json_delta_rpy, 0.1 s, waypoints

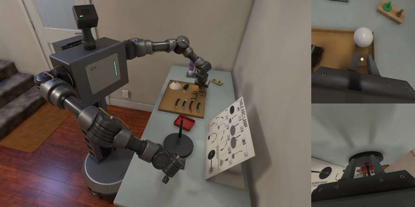R 620 -25 53, -24 63 -74, -93 -36 -1, 44. L 443 730 38, -7 54 -84, 99 15 1, 24. Base. Camera 858 -532 863, -46 64 -62, 81 59 0

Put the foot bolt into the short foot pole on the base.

{"right": {"position": {"x": -0.4, "y": -0.1, "z": 0.0}, "rotation": {"roll": 0.1, "pitch": 0.0, "yaw": -0.5}}, "left": {"position": {"x": 0.0, "y": -0.6, "z": -0.3}, "rotation": {"roll": -0.2, "pitch": 0.6, "yaw": 0.5}, "grip": 0.00}}
